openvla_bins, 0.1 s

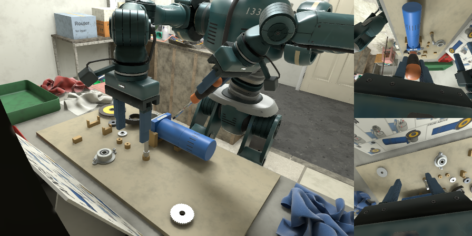R -97 26 521, -7 88 47, -78 -34 52, 64. L 75 -75 592, -54 48 69, -75 11 -66, 29. Base. Camera 438, 7 -88 -47

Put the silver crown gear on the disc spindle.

128 128 128 128 128 128 148 128 128 128 128 128 128 0 128 139 128
